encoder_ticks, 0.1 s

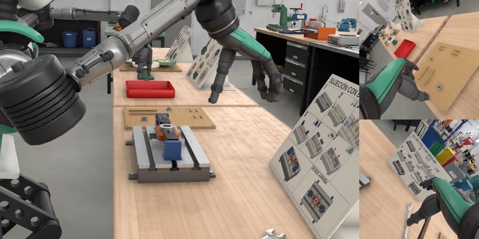R joints 112 90 -73 112 -93 83 -158, 467 -401 258, 0 1 -100, 100 0 0, 96, tips 15 -12 123, 21 106 124, 4 106 125, -13 107 122, -28 104 102. L joints 137 64 -118 112 69 -92 94, 526 339 172, 1 0 -100, -63 -78 0, 53, tips 15 -1 125, 15 -94 127, 6 -44 74, -10 -41 66, -21 -39 59. Torso joints 202. Base. Camera 32 -1099 437, 39 88 -27, 92 -39 4
3325,3067,1218,3318,994,2990,253,96,15,-12,123,21,106,124,4,106,125,-13,107,122,-28,104,102,3602,2779,702,3319,2831,1003,3123,53,15,-1,125,15,-94,127,6,-44,74,-10,-41,66,-21,-39,59,202,0,0,2048

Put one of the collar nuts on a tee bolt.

3325,3067,1218,3318,994,2990,253,96,15,-12,123,21,106,124,4,106,125,-13,107,122,-28,104,102,3555,2789,686,3336,2788,1038,3158,45,15,-9,124,15,-88,126,6,-44,74,-10,-41,65,-21,-39,59,202,0,0,2048
